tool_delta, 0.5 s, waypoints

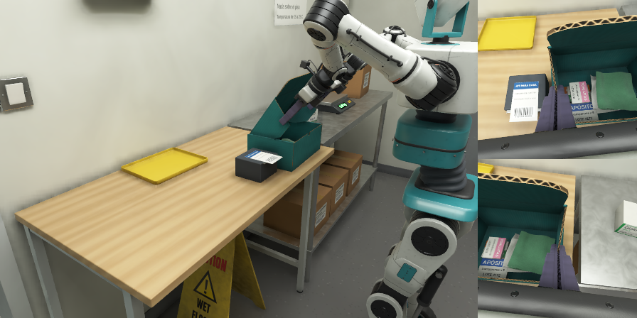R 303 347 1411, -54 76 36, 58 3 81, 2. L 162 347 1196, -54 76 35, 51 -3 86, 2. Base. Camera 536, 0 38 92, 100 1 0

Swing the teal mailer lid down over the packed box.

R473502514501520500498 L473498514499520500498 B500500500
